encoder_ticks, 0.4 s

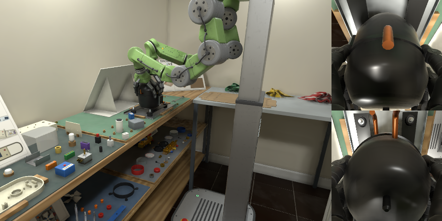R joints -20 -19 74 56 124 143 -35, 460 -58 961, 0 0 -100, -100 1 0, 103, tips 21 -59 149, 18 60 148, -18 70 146, -18 -71 146. L joints -12 -16 55 72 161 130 -27, 460 0 951, 0 -46 -89, 100 -1 0, 102, tips 21 58 149, 18 -60 148, -18 -70 147, -18 69 147. Torso joints 782. Base. Camera -177 1156 1248, 39 -87 -29, -91 -41 2
1817,1832,2888,2680,3461,3671,1649,103,21,-59,149,18,60,148,-18,70,146,-18,-71,146,1912,1868,2675,2864,3881,3522,1738,102,21,58,149,18,-60,148,-18,-70,147,-18,69,147,782,0,0,2048

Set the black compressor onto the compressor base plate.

1810,1855,2842,2690,3492,3642,1685,88,18,-26,148,18,4,141,-18,21,149,-18,-18,148,1904,1883,2654,2859,3911,3495,1759,87,19,25,147,18,-5,142,-18,-14,149,-18,7,144,781,0,0,2048
